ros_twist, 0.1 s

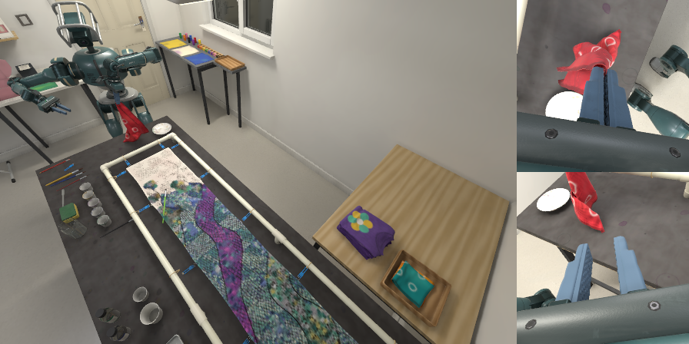R 362 -246 1018, 53 75 -40, 82 -58 1, 24. L 505 75 1090, 12 -27 -95, -91 -41 0, 2. Base. Camera 1929 327 1830, -57 31 -76, 44 90 3

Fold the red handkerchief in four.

right_twist: {linear: {x: 0.000, y: 0.000, z: 0.000}, angular: {x: 0.00, y: 0.00, z: 0.00}}
right_gripper: {position: 0.024}
left_twist: {linear: {x: -0.037, y: 0.000, z: 0.122}, angular: {x: -0.05, y: -0.06, z: 0.21}}
left_gripper: {position: 0.003}
cmd_vel: {linear: {x: 0.000, y: 0.000}, angular: {z: 0.00}}
